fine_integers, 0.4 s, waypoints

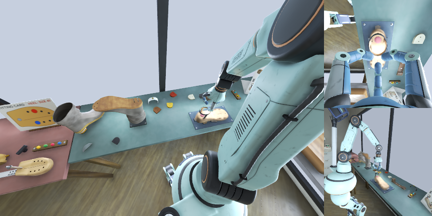R 273 -222 175, 0 0 -100, 77 -63 0, 20, tips 0 -20 133, 15 8 133, -15 9 133. Base. Camera 38 186 717, 51 -21 -84, -38 -93 0
27333,-22161,17468,-28362,-13405,22,2032,0,-1984,13294,1489,849,13258,-1504,894,13261,0,0,0

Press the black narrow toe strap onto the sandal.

27323,-22320,17427,-28347,-13401,8,1896,0,-1787,13204,1523,890,13247,-1486,900,13279,-648,-3919,0
